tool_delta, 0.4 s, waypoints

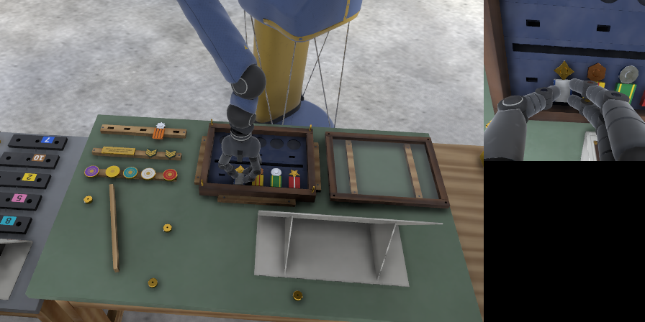R 6 1047 797, 0 100 1, 100 0 -7, 12, tips 0 -18 177, 15 17 178, -15 17 179. Base. Camera 1094, 1 78 63, 100 -1 0

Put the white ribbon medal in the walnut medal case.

R501500512500500500488t500524488i500481492m500481491 B500500500
